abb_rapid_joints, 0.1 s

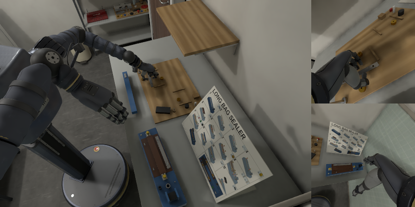R joints 116 15 -82 111 81 -98 94, 440 29 439, 0 0 -100, 100 0 0, 96, tips 15 -12 123, 21 106 124, 4 106 125, -13 107 122, -28 104 102. L joints -46 61 22 103 39 -36 49, 365 555 26, 5 -8 -100, -86 -51 0, 15, tips 17 -26 106, 17 -68 108, 6 -44 74, -10 -40 66, -21 -39 60. Torso joints 808. Camera 728 -245 931, -24 55 -80, 95 30 -8
T_ROB_R: MoveAbsJ [115.7,15.5,-82.2,110.6,81.4,-98.2,93.7], vmax, fine, tool0;
T_ROB_R: g_MoveTo 96.0;
T_ROB_R: Set_thumb [14.9,-12.0,123.1];
T_ROB_R: Set_index [21.1,105.6,124.2];
T_ROB_R: Set_middle [3.9,106.3,125.3];
T_ROB_R: Set_ring [-12.5,106.7,121.6];
T_ROB_R: Set_little [-28.1,104.4,102.2];
T_ROB_L: MoveAbsJ [-46.3,61.0,22.0,102.6,38.5,-36.4,48.8], vmax, fine, tool0;
T_ROB_L: g_MoveTo 14.7;
T_ROB_L: Set_thumb [16.9,-26.1,106.4];
T_ROB_L: Set_index [17.1,-67.8,108.0];
T_ROB_L: Set_middle [6.4,-43.8,74.3];
T_ROB_L: Set_ring [-9.8,-40.3,65.6];
T_ROB_L: Set_little [-21.2,-39.0,59.5];
Set_torso [808.0];

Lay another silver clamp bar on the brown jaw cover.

T_ROB_L: MoveAbsJ [-45.8,60.9,21.4,102.4,38.2,-36.4,49.0], vmax, fine, tool0;
T_ROB_L: g_MoveTo 14.6;
T_ROB_L: Set_thumb [16.9,-26.2,106.3];
T_ROB_L: Set_index [17.3,-68.3,107.9];
T_ROB_L: Set_middle [6.4,-43.8,74.4];
T_ROB_L: Set_ring [-9.8,-40.3,65.7];
T_ROB_L: Set_little [-20.9,-39.0,59.6];
